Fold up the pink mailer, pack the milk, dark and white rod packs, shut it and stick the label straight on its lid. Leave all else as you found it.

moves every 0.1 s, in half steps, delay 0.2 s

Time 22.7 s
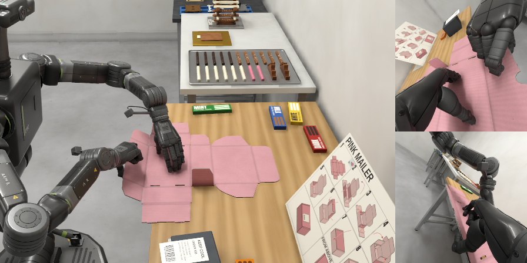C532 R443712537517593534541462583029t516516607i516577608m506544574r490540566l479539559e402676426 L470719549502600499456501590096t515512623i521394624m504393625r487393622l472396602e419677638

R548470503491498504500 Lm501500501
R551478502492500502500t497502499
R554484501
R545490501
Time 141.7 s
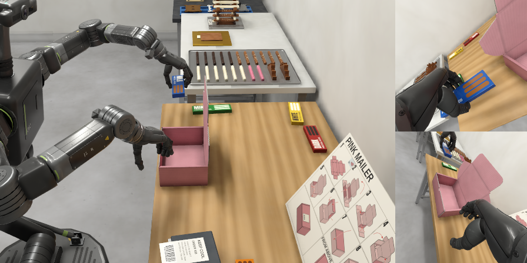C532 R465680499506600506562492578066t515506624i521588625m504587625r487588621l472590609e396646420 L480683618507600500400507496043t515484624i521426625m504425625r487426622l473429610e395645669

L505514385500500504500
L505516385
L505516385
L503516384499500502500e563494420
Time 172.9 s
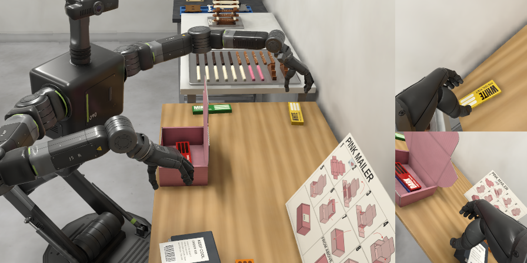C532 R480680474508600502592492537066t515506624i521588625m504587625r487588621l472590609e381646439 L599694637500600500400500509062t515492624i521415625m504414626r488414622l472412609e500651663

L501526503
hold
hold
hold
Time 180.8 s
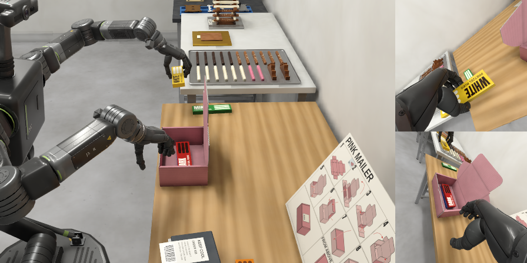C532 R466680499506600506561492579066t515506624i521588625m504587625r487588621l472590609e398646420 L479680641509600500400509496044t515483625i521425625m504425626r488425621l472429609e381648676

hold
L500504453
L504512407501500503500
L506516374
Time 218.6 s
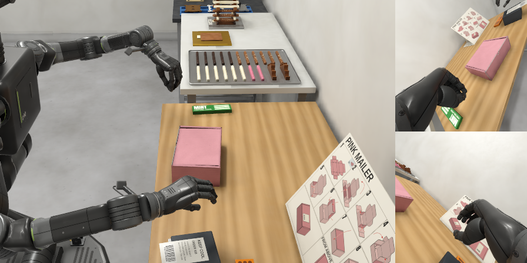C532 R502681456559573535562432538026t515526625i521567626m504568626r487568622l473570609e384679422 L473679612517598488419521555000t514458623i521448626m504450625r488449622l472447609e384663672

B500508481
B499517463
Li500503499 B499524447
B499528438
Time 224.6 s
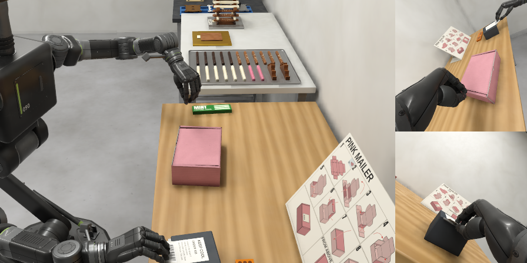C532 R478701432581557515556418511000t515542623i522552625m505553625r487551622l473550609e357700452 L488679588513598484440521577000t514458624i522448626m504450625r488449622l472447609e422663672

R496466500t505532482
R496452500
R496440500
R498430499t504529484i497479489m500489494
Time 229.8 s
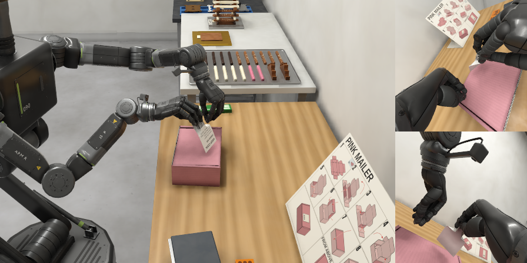C532 R498675546582558495558418496000t512553620i521542622m503557627r488544619l473549609e392703502 L507687568490599496422495563000t514458624i522448626m504450625r488449622l472447609e442661639

R477542497501498498500
R470538497
R471538498500500500500t517522488
R479524498t509529483i500482491m502487494r500502500l500503500
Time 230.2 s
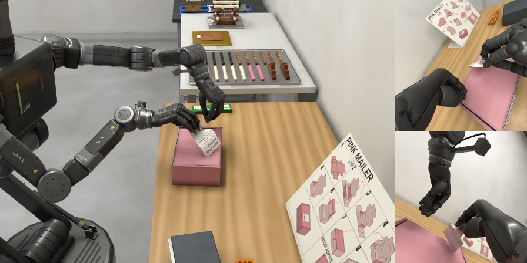C532 R495683546582557496557418497000t511548621i519549625m503554625r488544619l473549609e388706498 L507687568490599496422495563000t514458624i522448626m504450625r488449622l472447609e442661639

hold
R494500499
hold
Rl500497500
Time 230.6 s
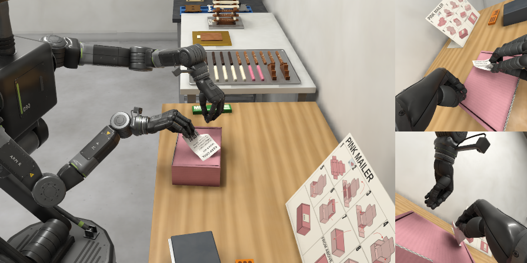C532 R492686546582557495557418497000t511549621i520547624m502554626r488546619l473552609e385709498 L507687568490599496422495563000t514458624i522448626m504450625r488449622l472447609e442661639

R500494500
R507488499
R515478497
R520474497
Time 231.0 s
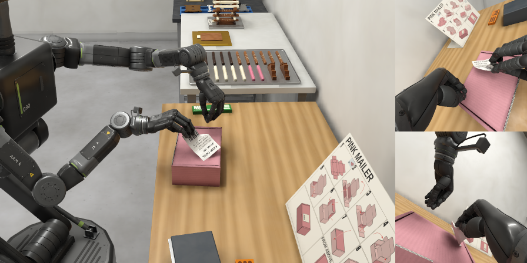C532 R493686546582557495557418497000t510549621i520546624m502554626r488546619l473549609e385708498 L507687568490599496422495563000t514458624i522448626m504450625r488449622l472447609e442661639

R520472497
R514470499
R508466498
R501458498e521480495
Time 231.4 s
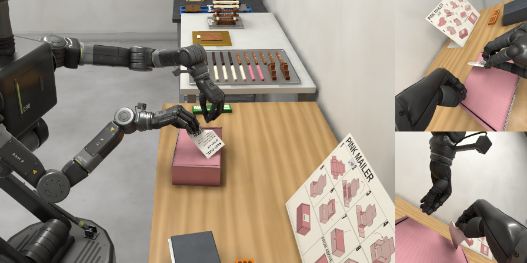C532 R497681546582557495557418497000t510549621i520546624m502555626r488546619l473549609e389705499 L507687568490599496422495563000t514458624i522448626m504450625r488449622l472447609e442661639

R496460498
R496472498
R496488498
hold
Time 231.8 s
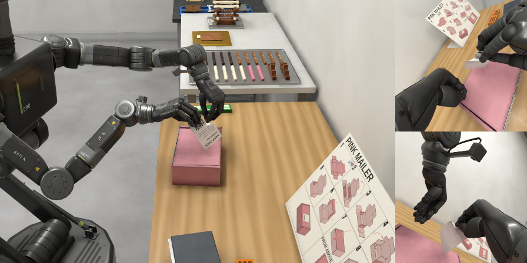C532 R497675546582557495557418497000t510549621i520546624m502555626r488546619l473549609e392702499 L507687568490599496422495563000t514458624i522448626m504450625r488449622l472447609e442661639

hold
R496498498498498499500
R496502498491490495500
R495506497483480493500
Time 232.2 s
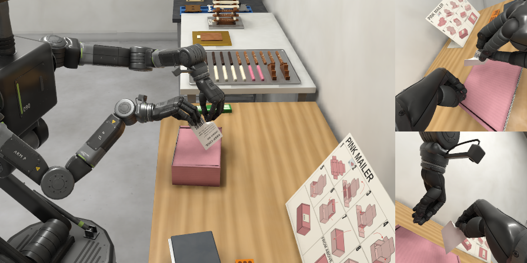C532 R497674546582557495557418497000t510549621i520546624m502555626r488546619l473549609e392702498 L507687568490599496422495563000t514458624i522448626m504450625r488449622l472447609e442661639

R494510494478474491500
R494510494476472490500t509527484m503485492
R494510494476472490500
R493508496476470490500
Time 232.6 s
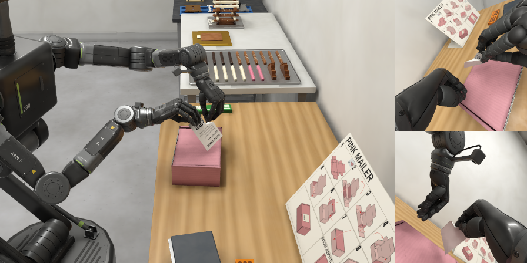C532 R497676545585552500551416516000t510550621i520546624m501554626r488546619l473549609e391701489 L507687568490599496422495563000t514458624i522448626m504450625r488449622l472447609e442661639

R493506496476470490500
R494508494476470490500
R496508495476472490500
R496510495478472491500i499487493m505484492
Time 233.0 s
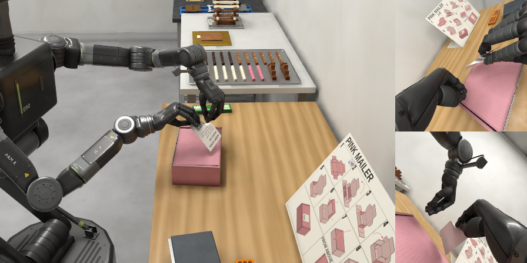C532 R496678545588547509540417539000t510550621i520545623m500554626r488546619l473549609e390696477 L507687568490599496422495563000t514458624i522448626m504450625r488449622l472447609e442661639

R496508495478472491500
R494506494476472490500
R494508494476472490500
R496508495475472491500
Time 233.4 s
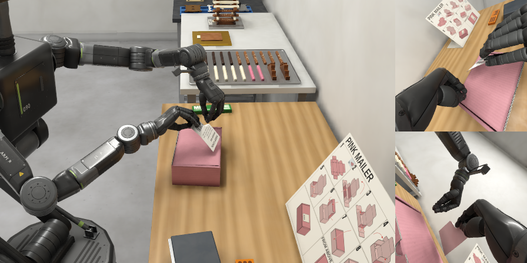C532 R496680545588543519525422558000t510551620i521544623m500554626r488546619l473549609e391690468 L507687568490599496422495563000t514458624i522448626m504450625r488449622l472447609e442662639

R496508495477472492500
R496506495478474491500
R496504495485482494500
hold
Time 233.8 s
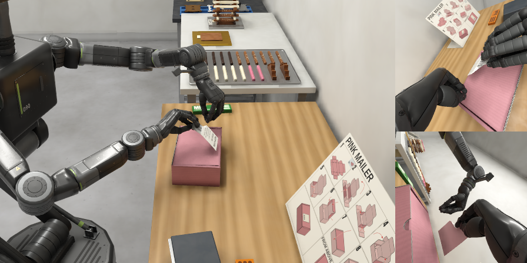C532 R495682544587541529507433574000t510551620i521544623m500554626r488546619l473549609e392681463 L507687568490599496422495563000t514458624i522448626m504450625r488449622l472447609e442662640

Rt509525485i499488494m505483491
hold
R498498499
R496504498500502500500
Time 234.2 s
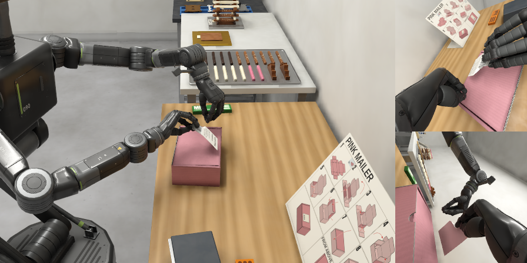C532 R495682545586541530505434575000t510551620i520544623m501555627r488546619l473549609e393679462 L507687568490599496422495563000t514458624i522448626m504450625r488449622l472447609e442662640

R494516499500504500500
R490524502501506498500
R487524502
R486522501499504497500
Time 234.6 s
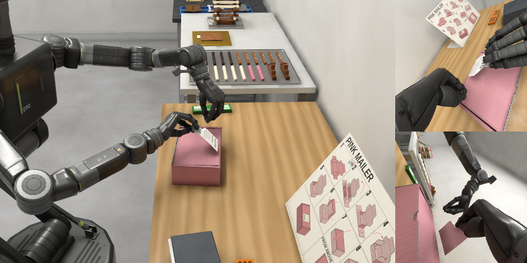C532 R494685544587541528507434575000t510551620i520544623m501555627r488546619l473549609e392682462 L507687568490599496422495563000t514458624i522448626m504450625r488449622l472447609e442662640

R487518500499502497500 Li500502499
R488516501m504482490
R493506501501500498500
hold
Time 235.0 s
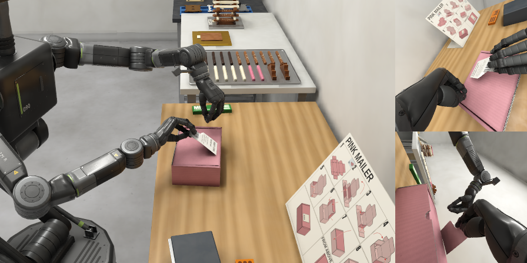C532 R492689545588540527507434575000t510551620i520544623m502555627r488546619l473549609e389687464 L507687568490599496422495563000t514457624i522448626m504450625r488449622l472447609e442662640

hold
hold
Li499503499
R496498500
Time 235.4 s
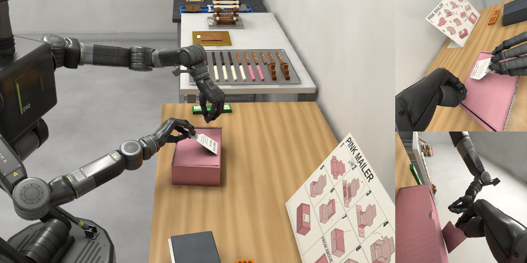C532 R492689545588539527507434575000t511551621i520544623m503555627r488546619l473549609e388688464 L507687568490599496422495563000t514457624i522448626m504450625r488449622l472447609e442661639

R488502501506498497500i499490495m502480489
R482508500510498494500
R479514500511498492500
R485514499507500490500
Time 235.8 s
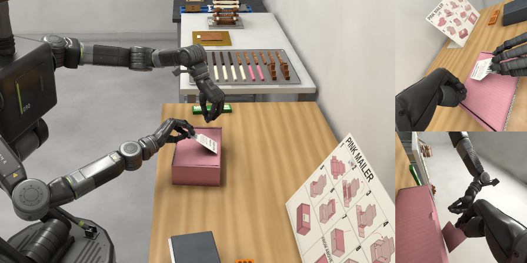C532 R490690545588537529505431572000t512551621i521543623m503555627r488546619l473549609e386692465 L507687568490599496422495563000t514457624i522448626m504450625r488449622l472447609e442662639

R491512500
hold
hold
Rt507524486m502479488
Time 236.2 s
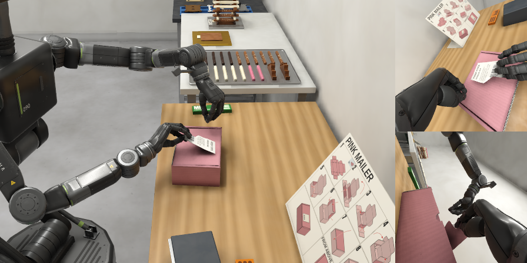C532 R489692545590532530502429570000t512551620i521543623m503555627r488546619l473549609e382699469 L507687568490599496422495563000t514457624i522448626m504450625r488449622l472447609e442662639

hold
R495500502500504500500
R493502505501512498500
R491504509501514498500
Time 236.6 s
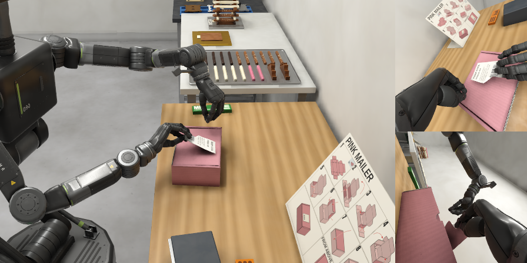C532 R489693545590533528504429570000t512552620i521543623m503555627r488546619l473549609e382699469 L507687568490599496422495563000t514457624i522448626m504450625r488449622l472447609e442661639

R490508506500510496500
R493508501
R496506498i498492496m502478487
hold
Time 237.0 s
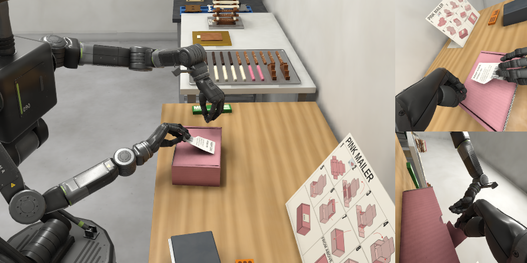C532 R487694546592531523506429570000t512552620i521543623m503555627r488546619l473549609e379704473 L507687568490599496422495563000t514457624i522448626m504450625r488449622l472447609e442662639

hold
hold
Rt508524486m502479488
hold
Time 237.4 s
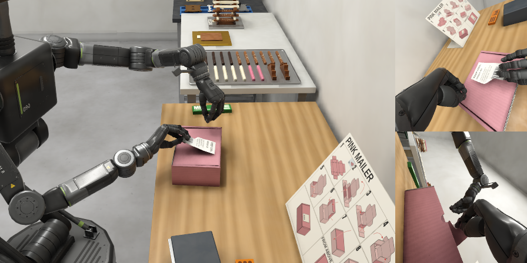C532 R488694546592531523506429570000t511552620i520543623m504556627r488546619l473549609e379704473 L507687568490599496422495563000t514457624i522448626m504450625r488449622l472447609e442662639

R497496501m502477486
hold
hold
R496500500501500498500
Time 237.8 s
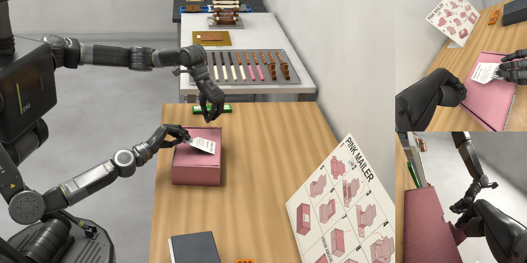C532 R488694546592531523506429570000t511552620i520543623m503556627r488546619l473549609e379704473 L507687568490599496422495563000t514457624i522448626m504450625r488449622l472447609e442662639

R494504499
R491508500499500497500
R491506500499500497500
R494504499
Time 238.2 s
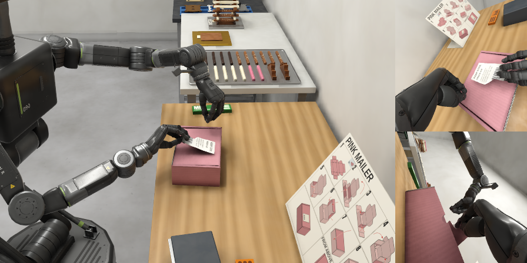C532 R487696546593530523506429570000t511552620i520543623m503556627r488546619l473549609e377706474 L507687568490599496422495563000t514457624i522448626m504450625r488449622l472447609e442662639

Ri499493496m503477485
hold
hold
Rt510524486i500494497m504478486
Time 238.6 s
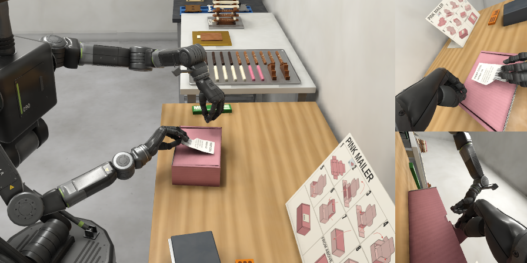C532 R486696546593529523505429570000t510552620i519543622m502556627r488546619l473549609e377707475 L507687568490599496422495563000t514457624i522448626m504450625r488449622l472447609e442662639

hold
L497500485500496500500
L496506461500488500500
L494512438500484500500
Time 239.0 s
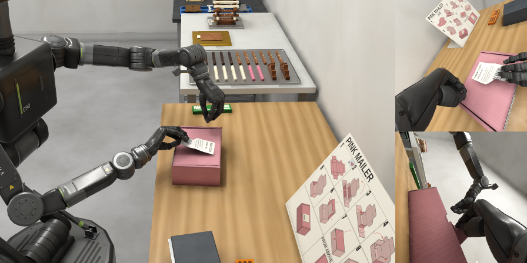C532 R486696546593529523505429570000t509552620i519543622m501556627r488546619l473549609e377707475 L507687568490599496422495562000t514457624i522448626m504450625r488449622l472447609e442662639

R498498499 L495514429501482498500
L495514429501482498500
L494512431500482500500
L494514443500486500500
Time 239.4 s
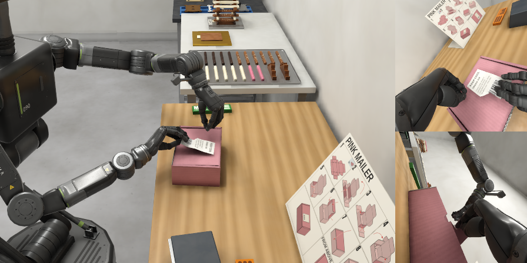C532 R487696546593529523505429570000t509552620i519543622m501556627r488546619l473549609e377707475 L507691554491599495414495551000t514457624i522448626m504450625r488449622l472447609e444663630

L495520459
L496526478
Rt512523486i501495498 L498530492
L498528499
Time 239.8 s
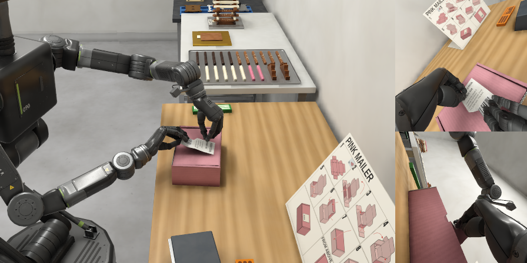C532 R486696546593529523505428570000t509552620i519543622m501556627r488546619l473549609e377707475 L506695546491599495412494547000t514457624i522448626m504450625r488449622l472447609e445664623

Rm504476485 L497520501
L497514501
Rt509522487m504476484 L496510503
L495508502e500500504
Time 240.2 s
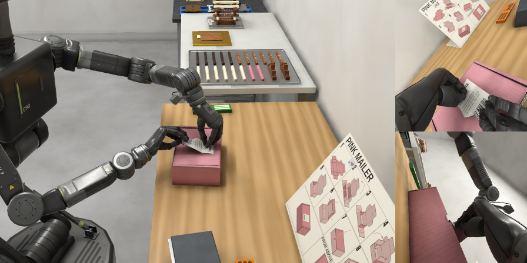C532 R486696546593529523505429570000t512552620i521543623m503556627r488546619l473549609e377707475 L506699546491599495412495547000t514457624i522448626m504450625r488449622l472447609e444667623

hold
Lt501498499
Rt507521488i499496498
hold
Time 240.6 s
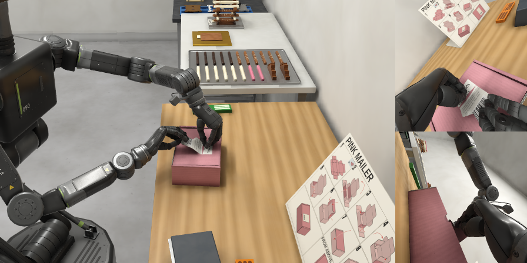C532 R486696546593529523505429570000t513553620i521543623m502555626r488546619l473549609e377707475 L506699547492600495412495548000t514458624i521449625m504451624r488449622l472447609e444666624

Rt505516491i499497498m503486492
R498494499t502505498i500499500m501493497 Li500501500
Rt500499500i501500500m499499500l500501500
R497492501t500498500i500501500m498499499r500502500l500502500
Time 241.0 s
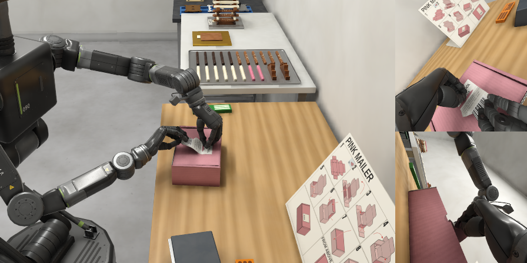C532 R486696546593529523505428570000t512553620i521544623m503557627r488546619l473549609e377707475 L506699546492600495412495548000t514459624i521449625m504452624r488449622l472447609e444666624

R497492501t501498500i500504501m500501499r500503500l500503500 Lt500497499
Rt502498500i500504501m501501499r500504500l500503500
Rt504493501i501511500m501504499r500508501l499507500
Rt506482503i502520501m501510499r499512502l499512500
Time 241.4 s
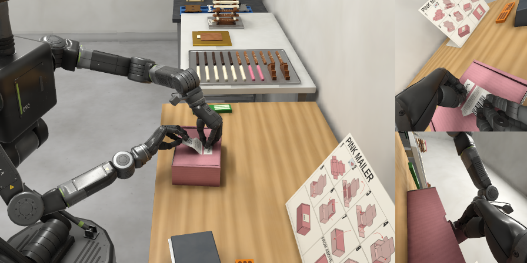C532 R487695546593529523505428570000t509549620i521543623m502559627r488549619l473552609e377706475 L506699546492600495412495548000t514459624i522449626m504452624r488449622l472447609e444666624

Rt507477503i502524499m502510498r499513502l500513500
Rt507475503i499523499m501503499l500509500
Rt505479502i498515500m501498500r500505501l500505500
Rt503487501i498500502
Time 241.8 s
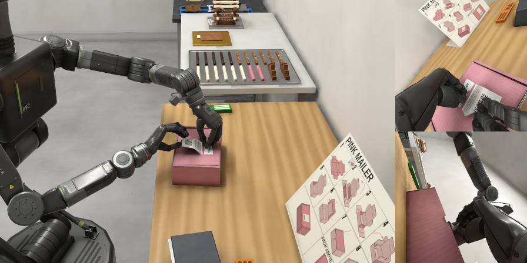C532 R486695546593529523505428570022t516530623i523567623m504568625r487562621l473565609e377706474 L506699546492600495412495547000t514459624i522449626m504452624r488449622l472447609e444666624

Rt501493501i500493502
Rt500497502i500492502
Rt499499502
Rt498501501
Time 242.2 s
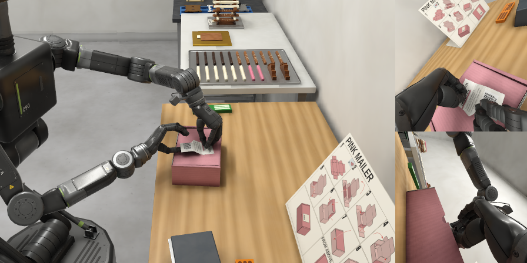C532 R486695546593529523505428570030t518520624i521566625m504565625r488564622l472567609e377706474 L506699546492600495412495548000t514459624i522449626m504452624r488449622l472447609e444666624

Rt498502501
Rt498503500
Rt498504500
Rt498504500
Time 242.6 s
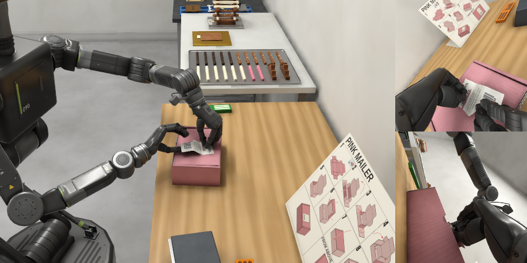C532 R486695546593529523505429570026t516523625i521564626m504565625r488564622l472567609e377706474 L506699546492600495412495548000t514459624i522449626m504452624r488449622l472447609e444666624

Rt499504500
Rt499504500
Rt500503499
Rt500502499
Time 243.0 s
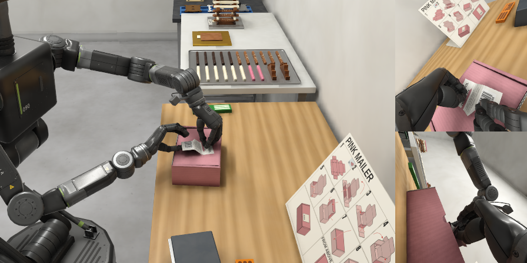C532 R486695546593529523505429570021t515528625i521564626m504565625r488564622l472567609e377706474 L506699546492600495412495548000t514459624i522449626m504452624r488449622l472447609e444666624

hold
R499496502
R499496506
R499496511
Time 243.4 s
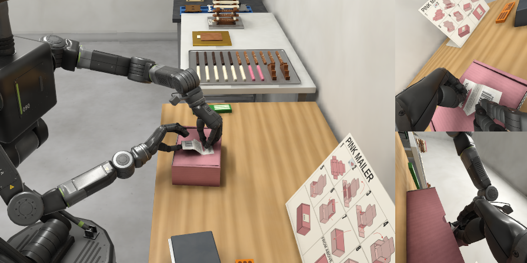C532 R486695546593529523505429570019t515530624i521564626m504565625r488564622l472567609e377706474 L506699546492600495412495548000t514459624i522449626m504452624r488449622l472447609e444666624

R499496511
R499496511
R500496509
R499496506
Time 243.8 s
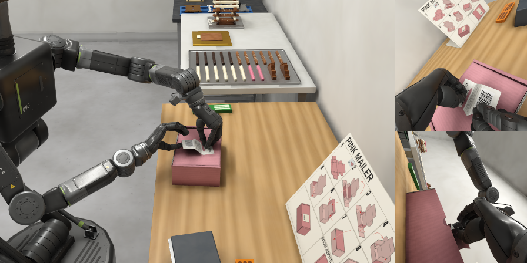C532 R487695548593529523505428570019t515530624i521564626m504565625r488564622l472567609e378706475 L506699546492600495412495548000t514459624i522449626m504452624r488449622l472447609e444666624

Rt500499500
hold
hold
hold
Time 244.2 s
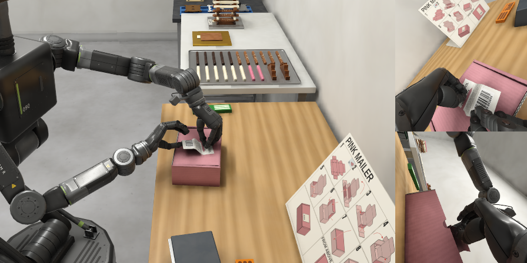C532 R487694549593529523505429570020t515529624i521564626m504565625r488564622l472567609e378706476 L506699546492600495412495548000t514459624i522449626m504452624r488449622l472447609e444666624

hold
R500500500
hold
hold
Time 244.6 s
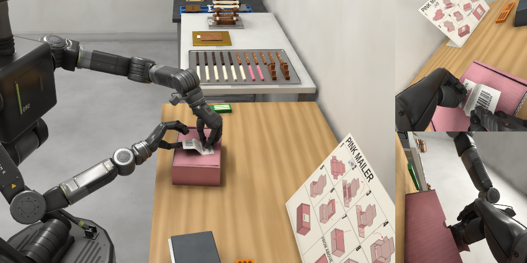C532 R487695549593529523505429570020t515529624i521564626m504565625r488564622l472567609e378706476 L506699546492600495412495548000t514459624i522449626m504452624r488449622l472447609e444666624

hold
R499496497511506506500
R500496496519514512500
R501496494526518516500
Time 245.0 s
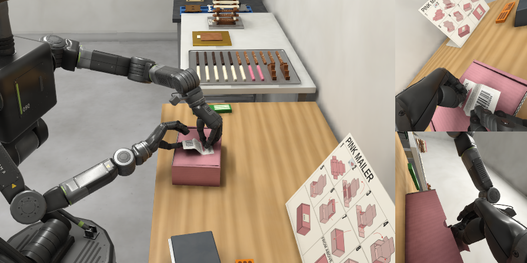C532 R487695549593530522508426567020t515529624i521564626m504565625r488564622l472567609e378707477 L506699546492600495412495548000t514459624i522449626m504452624r488449622l472447609e444666624

R502494492526520516500
R502496492526520516500
R502494492526520516500
R502496492527520517500t501499500
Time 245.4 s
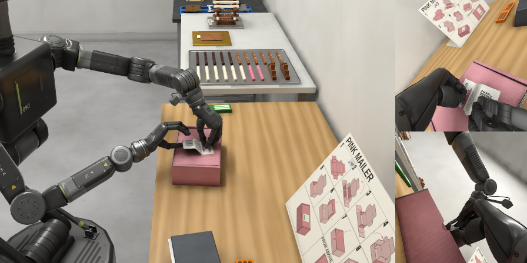C532 R487694547592537517523419554020t515529624i521564626m504565625r488564622l472567609e375712483 L506699546492600495412495548000t514459624i522449626m504452624r488449622l472447609e444666624

R502496492527520517500e490518540
R501496494525520518500e492514541
R503494490523520517500
R502496492526518516500
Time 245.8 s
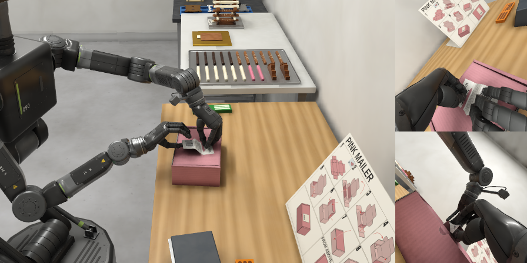C532 R488694546589545512538414535021t516528624i521564626m504565625r488564622l472567609e372715491 L506699546492600495412495548000t514459624i522449626m504452624r488449622l472447609e444666624

R501498489526520516500t499501500
R500498491526520516500
R500496491524518515500e499506540
R501498494515512510500e503500520
